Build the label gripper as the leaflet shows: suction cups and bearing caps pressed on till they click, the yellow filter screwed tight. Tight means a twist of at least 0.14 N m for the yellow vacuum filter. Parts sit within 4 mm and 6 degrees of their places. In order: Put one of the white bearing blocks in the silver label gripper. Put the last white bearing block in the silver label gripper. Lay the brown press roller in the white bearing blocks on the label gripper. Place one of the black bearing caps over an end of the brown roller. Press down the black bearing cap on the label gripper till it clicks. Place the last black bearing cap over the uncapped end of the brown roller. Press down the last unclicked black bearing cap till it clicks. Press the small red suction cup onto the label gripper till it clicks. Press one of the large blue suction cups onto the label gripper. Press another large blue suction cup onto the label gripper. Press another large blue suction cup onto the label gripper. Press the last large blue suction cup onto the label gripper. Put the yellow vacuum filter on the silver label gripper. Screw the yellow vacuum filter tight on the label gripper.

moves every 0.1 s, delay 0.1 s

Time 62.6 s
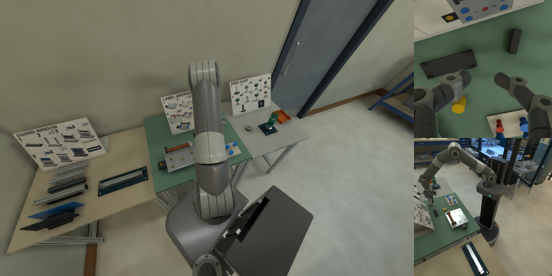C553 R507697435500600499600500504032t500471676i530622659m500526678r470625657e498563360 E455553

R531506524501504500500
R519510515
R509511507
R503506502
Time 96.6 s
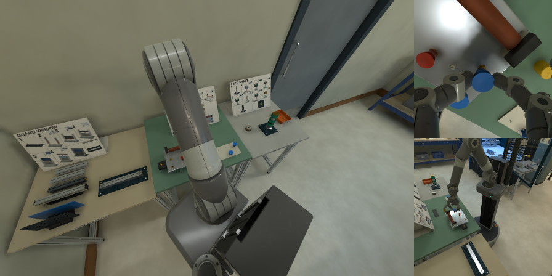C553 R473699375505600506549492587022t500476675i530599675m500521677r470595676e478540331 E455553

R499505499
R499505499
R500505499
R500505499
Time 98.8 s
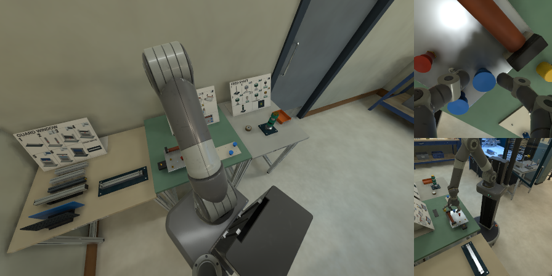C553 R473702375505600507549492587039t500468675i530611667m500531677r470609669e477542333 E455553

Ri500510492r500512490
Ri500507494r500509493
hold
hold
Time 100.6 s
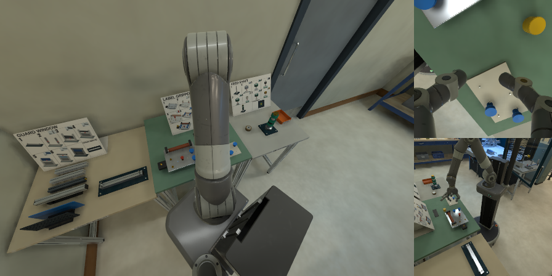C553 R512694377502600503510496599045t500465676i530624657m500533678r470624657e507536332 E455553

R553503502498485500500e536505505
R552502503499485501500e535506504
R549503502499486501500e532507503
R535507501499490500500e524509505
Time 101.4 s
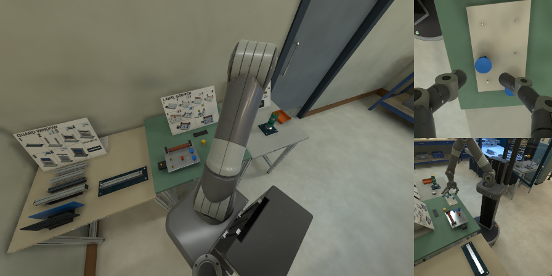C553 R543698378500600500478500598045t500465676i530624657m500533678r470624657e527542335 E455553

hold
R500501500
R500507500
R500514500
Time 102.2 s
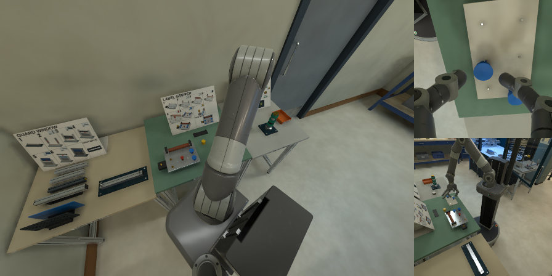C553 R543707378500600499479501598045t500465676i530624657m500533678r470624657e529547341 E455553

R500510500t500512500m500488500
R499505500t500513500m500488500
R500502500t500502499m500497499
R500501500t500509497i500497503m500487495r500497503
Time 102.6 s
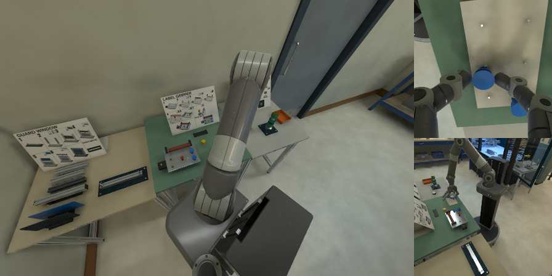C553 R543712378500600500479500598028t500473676i530624657m500524678r470624657e530550345 E455553

Rt500516493i500493506m500474489r500493506
Rt500523491i500493506m500466485r500493506
Ri500492506m500468486r500492506
Ri500492506r500492506
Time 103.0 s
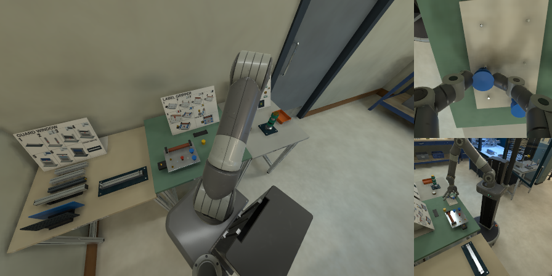C553 R543712378500600500479500598023t500475675i530619662m500522677r470619662e530551345 E455553

R500499500i500492506r500492506
R500491500i500492505r500492505
R499480499i500492505r500492505
R495467498500498500500i500492505
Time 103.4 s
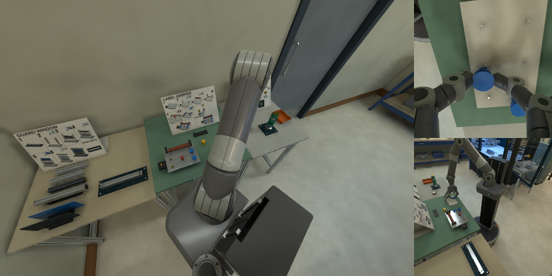C553 R543711378500600500479500598023t500476675i530610669m500522677r470609669e530550344 E455553

R489459496500497500500i500492505r500494503
R475463492500493500500
R462472489500489500500i500497501r500495502
R454484486499487500500r500495502
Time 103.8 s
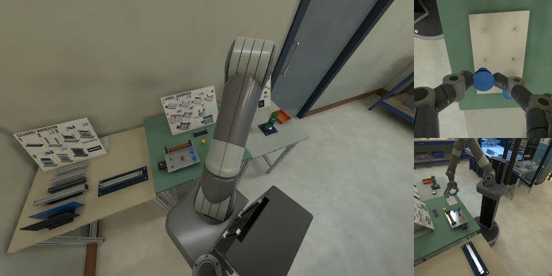C553 R537695377500600501473499596023t500476675i530600674m500522677r470601673e523538332 E455553

R450493485499485500500i500499500r500495502
R449497485499485501500i500497501
R449497485499485501500
R449498485500485500500i500497501
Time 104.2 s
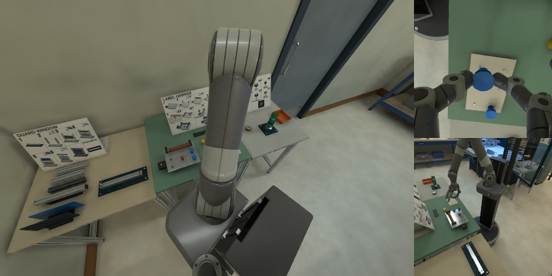C553 R513690369500600500450500587023t500476675i530597675m500522677r470596676e510532324 E455553

R449498485500485500500
R449498484499485501500
R450497484500485501500
R450497484500485501500
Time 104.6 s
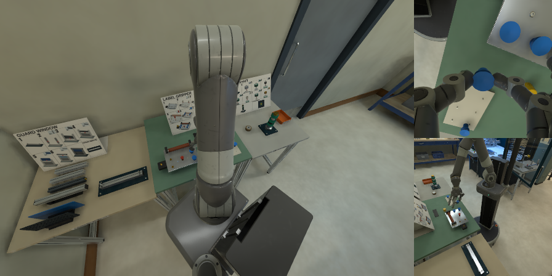C553 R491689363500600500431500573023t500476675i530595676m500522677r470595676e500530321 E455553

R450497485500486500500
R449498485499486500500
R449498485499485501500
R450498485500485501500
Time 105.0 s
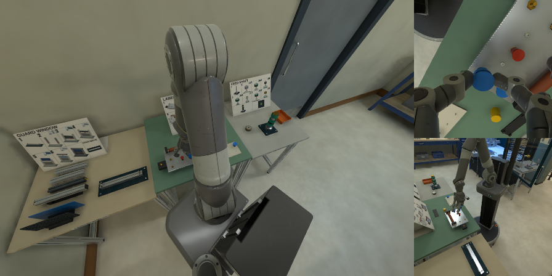C553 R468688356501600500417501555023t500476675i530595676m500522677r470595676e491530318 E455553

R451498485500485501500
R455506486500487501500
R463516488500489501500
R477521493499493501500
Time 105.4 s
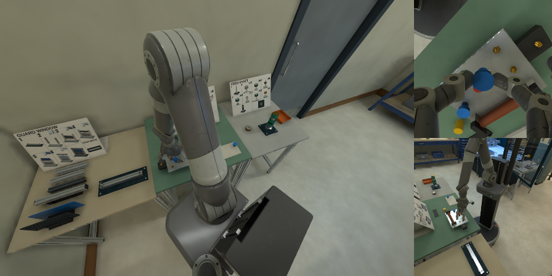C553 R450688351500600500408500539023t500476675i530595676m500522677r470595676e484532319 E455553

R491520498
R499512500
hold
R501500500
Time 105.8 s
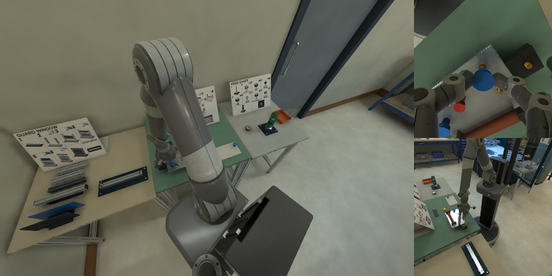C553 R443696348500600499406500533023t500476675i530595676m500522677r470595676e476537324 E455553

hold
hold
R500502500
R500504500
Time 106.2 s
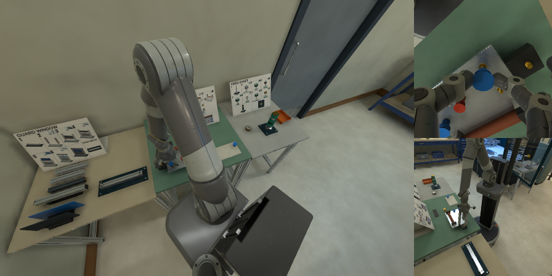C553 R444696349500600500406500533023t500476675i530595676m500522677r470595676e477537324 E455553

R500505501
R501505500
R501505500
R500505500
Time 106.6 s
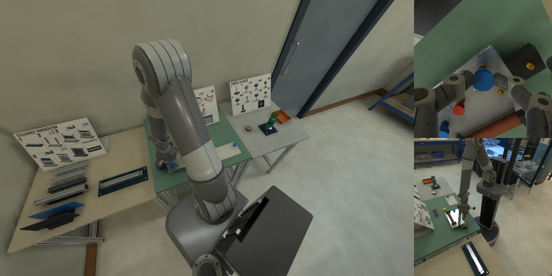C553 R444698349500600499406500533023t500476675i530595676m500522677r470595676e475538326 E455553

R499505500
R500505500
R500505500
R500505500
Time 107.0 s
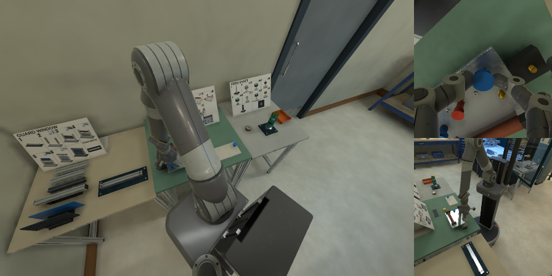C553 R444701349500600500406500533023t500476675i530595676m500522677r470595676e474540327 E455553

R500505500
R500500500
hold
hold
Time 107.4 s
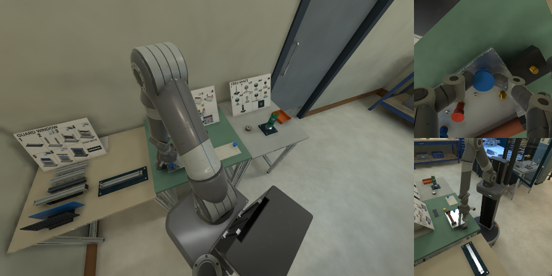C553 R444701349500600500406500533023t500476675i530595676m500522677r470595676e473540327 E455553

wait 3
Rt500520493m500469487
Rt500509497m500485495
R500500500499500500500t500499500m500499500
Rt500499500m500501500
Rt500498500m500502500
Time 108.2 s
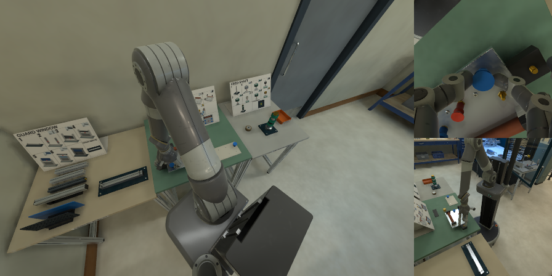C553 R444701349499600499406500533026t500474675i530595676m500523678r470595676e474540328 E455553

Rt500497500m500503500
Rt500494500i500510495m500506500r500510495
Rt500494500i500519489m500506500r500519489
R500500501i500520488r500520488
Ri500518488r500517488
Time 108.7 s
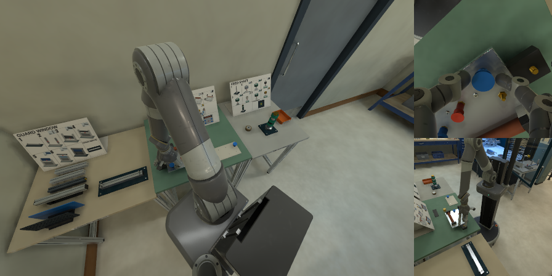C553 R444701349499600499406500533038t500468675i530608669m500530678r470608669e474540328 E455553

R500500500t500499501r500511492
Rt500499501i500507494r500507494
Rr500504497
Ri500503498r500502498
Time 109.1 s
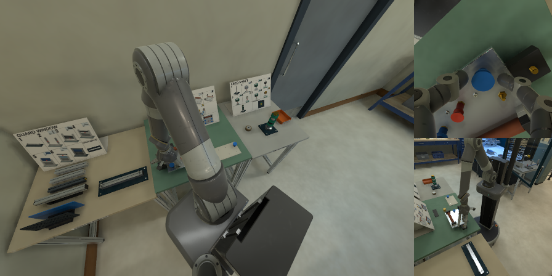C553 R444701349500600499406500533041t500467676i530622659m500531678r470622659e474540328 E455553

Rr500501499
hold
hold
R500493500
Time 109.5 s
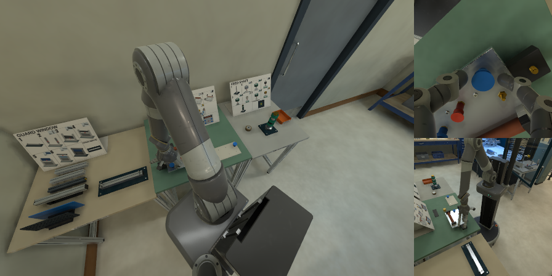C553 R444701349500600499406500533042t500466676i530624657m500531678r470621661e474540328 E455553

R500483500t500499500m500501501r500503497
R510478504t500498500m500502501
R524479510m500502500
R537487516r500503497
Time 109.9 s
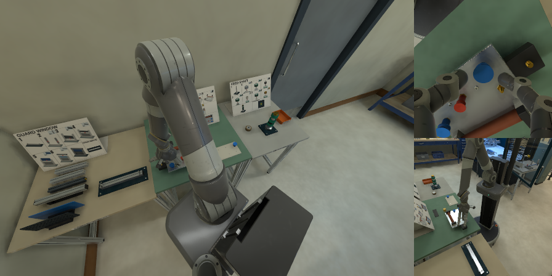C553 R445695350500600499406500533043t500466676i530624657m500532678r470620662e479536325 E455553

R545496521500499500500
R549501522r500503497
R549502523r500507494
R550502522r500507494
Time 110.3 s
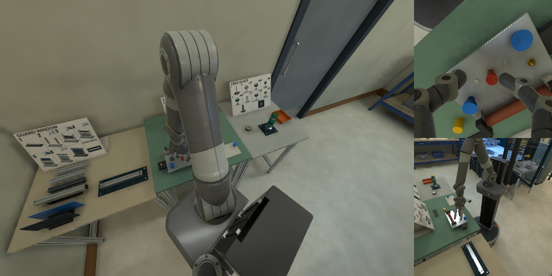C553 R464692358499600499405499532045t500465676i530624657m500533678r470618663e492534325 E455553

R550502522r500505496
R550502523r500503497
R550502523
R549502522501500499500
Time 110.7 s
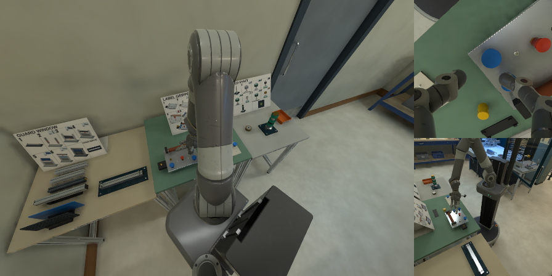C553 R486693368499600499405499532046t500464676i530624657m500533678r470623658e504535329 E455553

R549501522
R549501522
R550502522
R550502523500499499500
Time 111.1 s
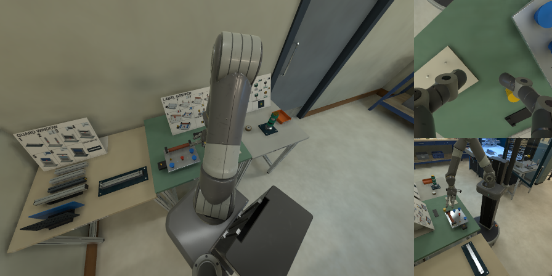C553 R511694379499600500405499532046t500464676i530624657m500533678r470625657e520538333 E455553

R550502522
R549502522
R549502522
R548501522
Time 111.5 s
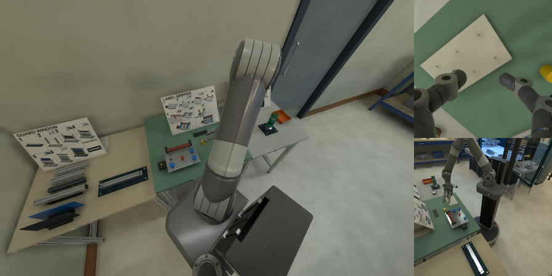C553 R530695387499600499405500531046t500464676i530624657m500533678r470625657e529542335 E455553

R546501521
R537505516
R522510509501500500500
R509510504
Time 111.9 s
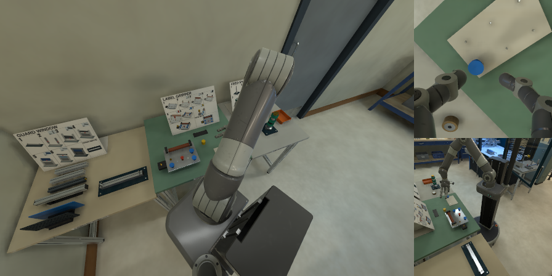C553 R551697396499600499405500531046t500464676i530624657m500533678r470625657e541549338 E455553

R503504501501500499500
hold
hold
R499501500
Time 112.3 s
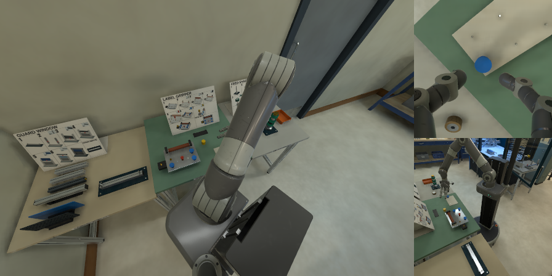C553 R553698397500600500405500530046t500464676i530624657m500533678r470625657e541550339 E455553

R499507500
R500515500
R500521501
R500523501
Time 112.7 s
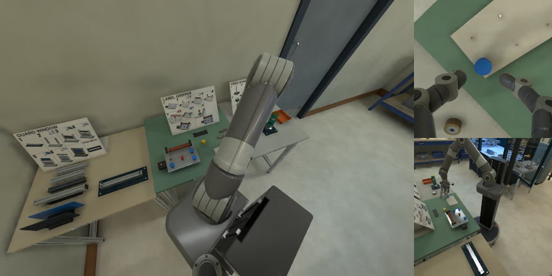C553 R553702397500600500405500531046t500464676i530624657m500533678r470625657e542552341 E455553

R500520500
R500515500t500505500m500496500
R500509500t500513500m500488500
R500505500
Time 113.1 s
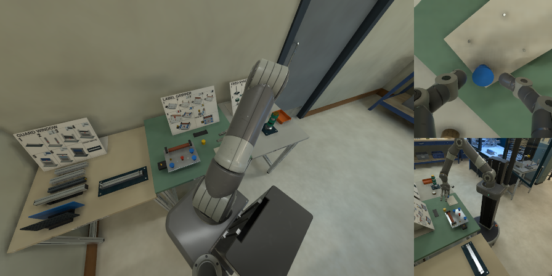C553 R553711397500600500405500531044t500465676i530624657m500533678r470625657e543557346 E455553

R499502499t500504500m500497500
R499501499t500507498i500498502m500490497r500497502
Rt500515494i500493506m500477491r500493506
Rt500523490i500493506m500466484r500493506
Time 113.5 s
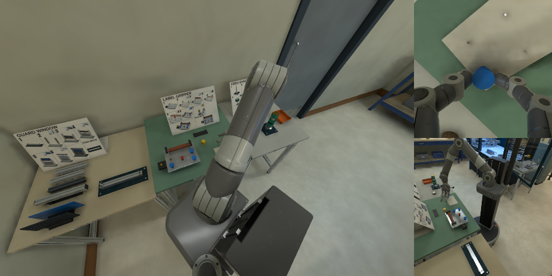C553 R552712397500600500405500531026t500475676i530624658m500523678r470623658e543558346 E455553

Ri500492506m500468485r500492506
Rt500522491i500492506m500467485r500492506
R500498500i500492506r500492506
R500489500i500492505r500492505
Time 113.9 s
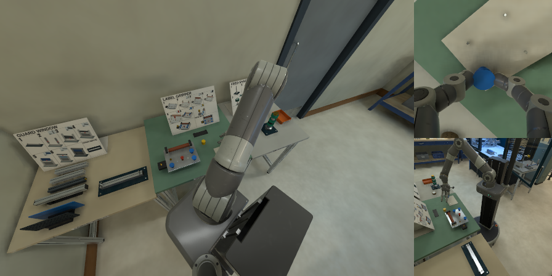C553 R552712397500600500405500531023t500476675i530615665m500523677r470615665e543558346 E455553

R499478499i500492505r500492505
R494466498i500492505r500492505
R486459496i500492505r500492505
R472464491r500492504
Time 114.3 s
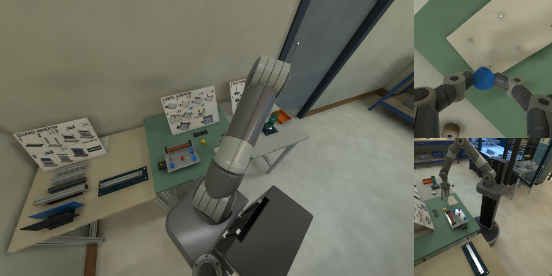C553 R551703397500600501405500531023t500476675i530605671m500523677r470605671e541552341 E455553

R459474488
R452486485
R449494484t500521492r500497501
R448497484
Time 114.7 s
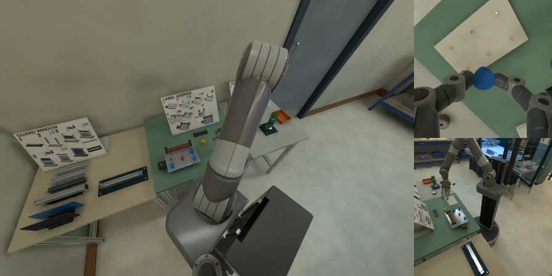C553 R532691391500600501405500531023t500476675i530599675m500523677r470597675e527540333 E455553

R448497484
R448498484
R449498484
R449498484499501501500
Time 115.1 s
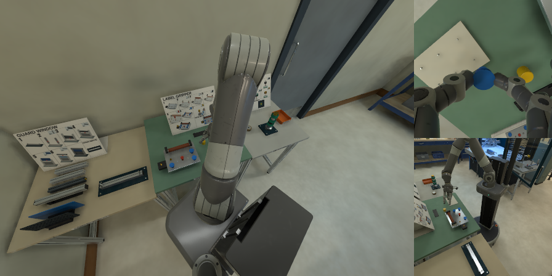C553 R509690384500600500405500531023t500476675i530599675m500523677r470595676e515536331 E455553

R449498484
R448498484500500500500
R448497484500500500500
R448497484
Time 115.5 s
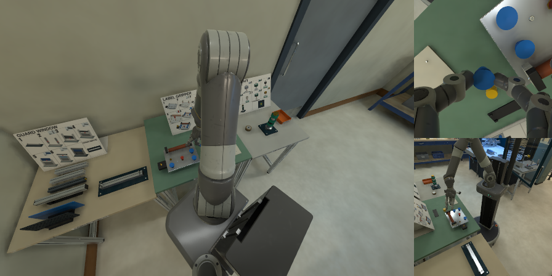C553 R489689378500600500405500532023t500476675i530599675m500523677r470595676e506535329 E455553

R449498484e480500497
R449498484e480501498
R449498484
R448498483500500501500
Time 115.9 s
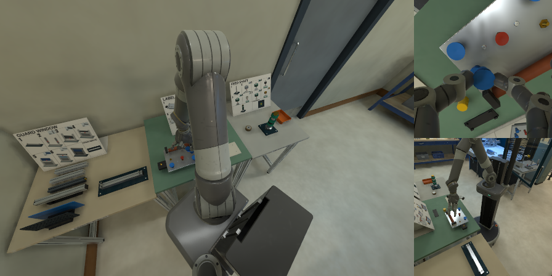C553 R463687370501600500405501532023t500476675i530599675m500523677r470595676e493535327 E455553

R449500484
R454507486
R462515489
R478521493
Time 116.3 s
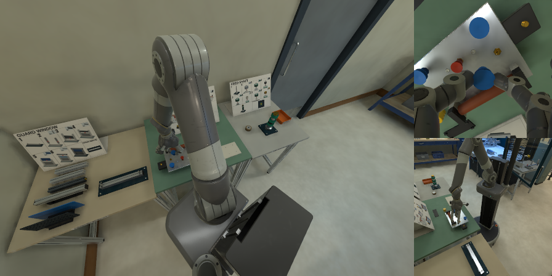C553 R442689363500600500405500532023t500476675i530599675m500523677r470595676e481538329 E455553

R493520498500501501500
R500511500
R501503500
hold
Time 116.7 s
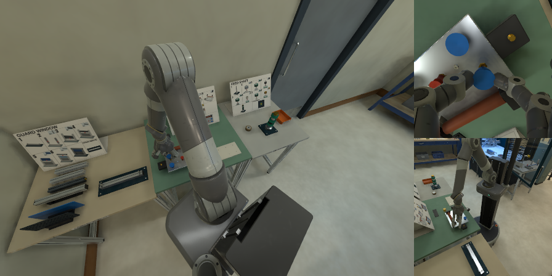C553 R438696362500600500406500533023t500476675i530599675m500523677r470595676e477541332 E455553

hold
hold
R501502501500500501500
R501504501499500503500
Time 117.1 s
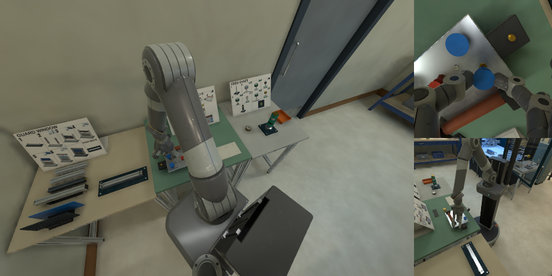C553 R438696362500600500406500533023t500476675i530599675m500523677r470595676e477541332 E455553

R501505501499500503500
R501506501500500502500
R501506500500500501500
R500505499
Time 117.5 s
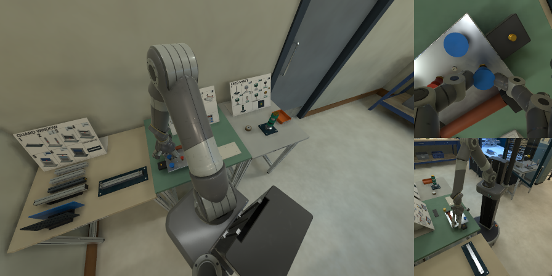C553 R439699362496600499406497533023t500476675i530599675m500523677r470595676e479543335 E455553

R500505500
R500505500
R500505500
R500505500
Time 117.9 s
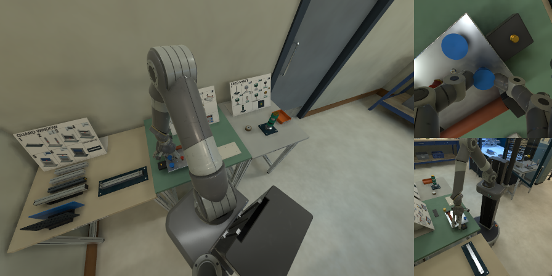C553 R439701362496600499406497533023t500476675i530599675m500523677r470595676e478544336 E455553

R500505499
R500500500
hold
hold
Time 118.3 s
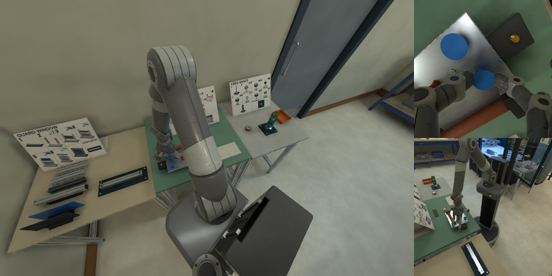C553 R439701363496600499406496533023t500476675i530599675m500523677r470595676e478544336 E455553

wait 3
Rt500518494m500471488
R500500499t500508498m500487496
Rt500499500m500500501
Rt500498500m500502500
Rt500497500m500502500
Rt500496499m500503499
Rt500494500i500510494m500506500r500512494
